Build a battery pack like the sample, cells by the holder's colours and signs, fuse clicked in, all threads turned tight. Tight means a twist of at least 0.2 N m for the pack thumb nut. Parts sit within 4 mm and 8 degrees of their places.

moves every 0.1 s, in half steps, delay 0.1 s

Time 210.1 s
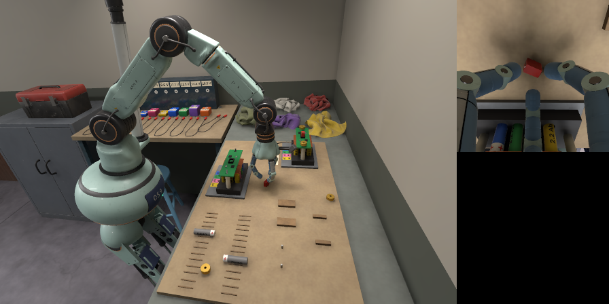C529 R524634440500600500432500426029t500477647i519511647m480512647e460512448

R500500500
hold
R502516504500496500500t500503499i496498498m503498499
R508542512500488500500t500505498i493496497m506496497
R511548513500486500500t500505500i496497500m504497500
R505528506m503498501
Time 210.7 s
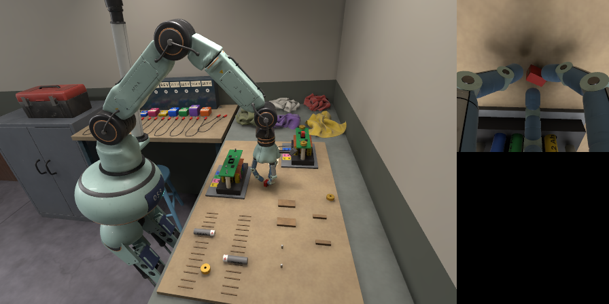C529 R525640442500600500437500423021t500480646i515509645m483509645e463515448

R500508500t500503501i498499501
Rt500504500i497498500m504498500
Rt500502499i497498499m503499499
Rt500504498i494497497m506497497
R500494500t500501499i498499499m502499499
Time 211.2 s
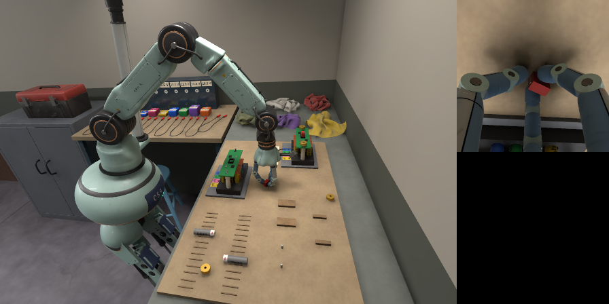C529 R525642442500600500438500422014t500485646i513507646m487507646e464517448

R500484500t500503499i495498498m505497498
R498482501500480500500m505498498
R496490502500442500500
R495498503500416500500
R493500504500408500500
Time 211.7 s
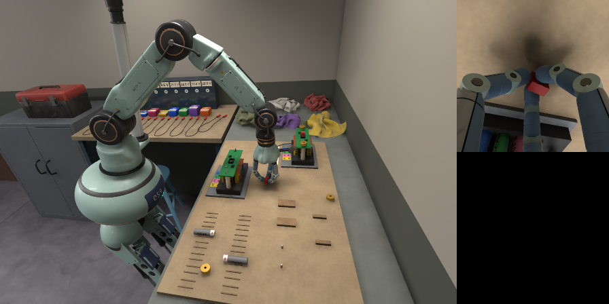C529 R525639443500600500463500407010t500488645i512505645m487506646e463515448

R493504499506428499500
R496510493520466499500
R498510487537492502500
R501502484553500503500
R502496481561500501500
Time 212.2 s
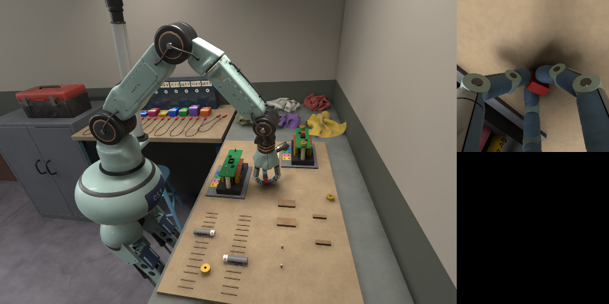C529 R523641442499598520503520402009t500488645i512505645m487506646e464517443

R504496480568500502500
R504498480572500502500
R503500479574500501500
R501502479567500500500
R500504482556502501500
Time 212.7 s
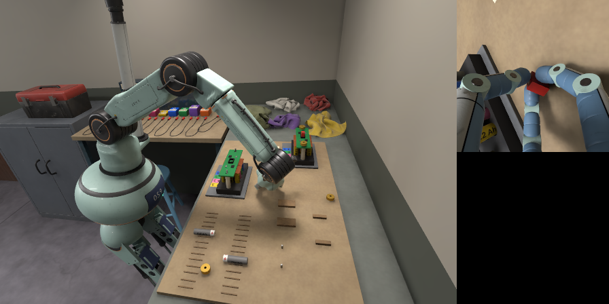C529 R524639438497567574502574433009t500488645i512505645m487506646e469534423

R499506489541500502500
R498510496522500500500
R499510498510500502500
R499506498
R500504496
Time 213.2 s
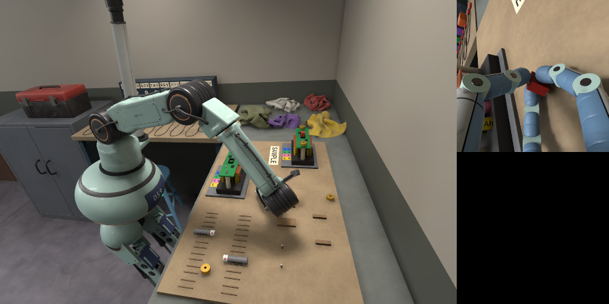C529 R524640436497545589501589455009t500488645i512505645m487506646e472550413

R500502496
hold
hold
hold
Rt500498501i498501499m502500499
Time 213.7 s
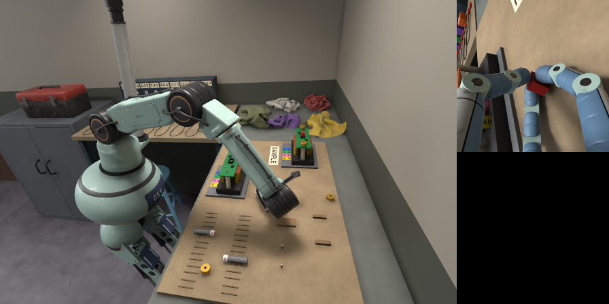C529 R524641436497546589501589455009t500488645i512505645m487506646e472551413

Rt500494501i503503500m498503500
Rt500491502i506505501m495505501
Ri506505501m495505501
hold
hold
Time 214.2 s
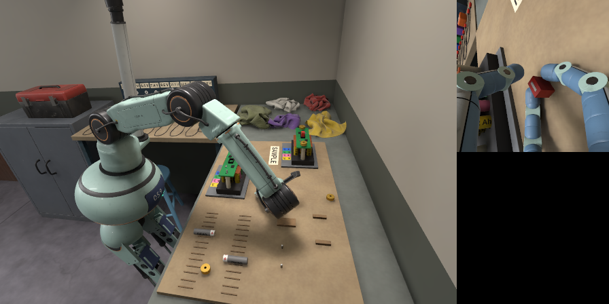C529 R524641436497546589501589454023t500480647i517510646m483510646e473551413

R500488500m499500500
R500476500497500499500
R500468500486500498500
R498468501470500499500
R497470504445500498500
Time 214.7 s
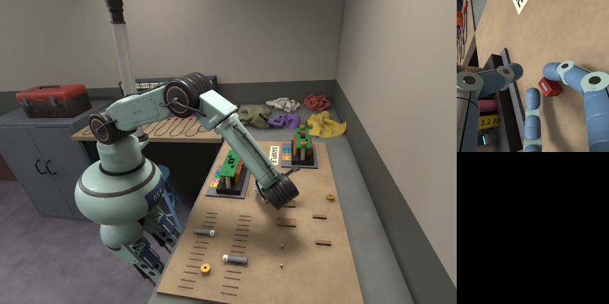C529 R524635436497555583502583445026t500479647i519511646m482510646e470541416

R499476507421500499500
R498482510408500499500
R498488510405500498500
R501490506413500496500
R504492507427500496500
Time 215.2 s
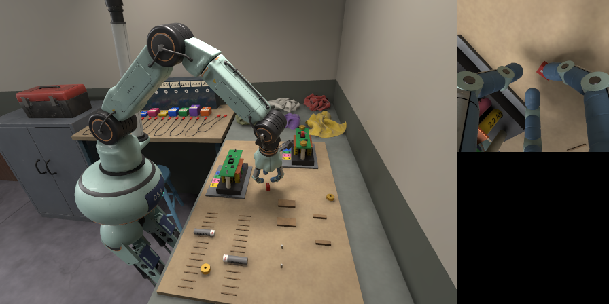C529 R523632436499596527503527404026t500479647i519511646m482510647e462517435

R503492510454500498500
R501492511
R500504504
R501518502
R501518502
